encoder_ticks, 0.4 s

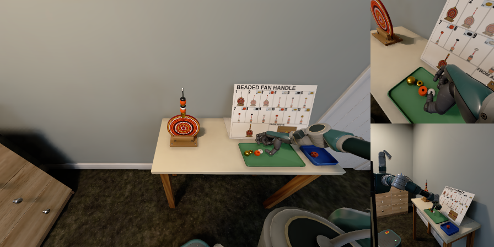R joints 73 112 -102 89 148 -42 -43, 316 -551 35, 4 42 -91, 99 -11 -1, 22, tips 17 21 106, 17 73 108, 6 43 74, -10 40 66, -22 39 59. Torso joints 527. Base. Head -25 42. Camera 126 -41 555, 67 -31 -67, -42 -91 0
2877,3322,886,3056,3729,1566,1558,22,17,21,106,17,73,108,6,43,74,-10,40,66,-22,39,59,527,0,0,2048,1763,2525

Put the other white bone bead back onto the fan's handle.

2934,3312,825,3036,3719,1564,1540,22,17,21,106,17,74,108,6,43,73,-10,40,66,-21,39,60,527,0,0,2048,1764,2526
